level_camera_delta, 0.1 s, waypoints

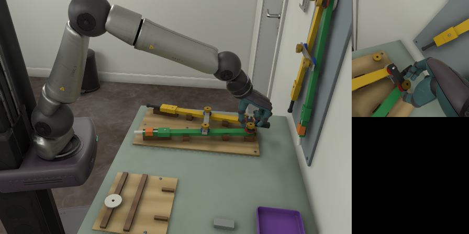R 227 524 775, -2 100 0, 96 2 29, 35, tips 15 22 124, 24 72 125, 7 72 125, -10 41 64, -22 39 58. Base. Camera 593, 0 54 84, 100 1 0

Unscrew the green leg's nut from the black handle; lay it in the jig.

R502497501499550499501t501500500i500500500m500500500r500500501l500500502 B499500500
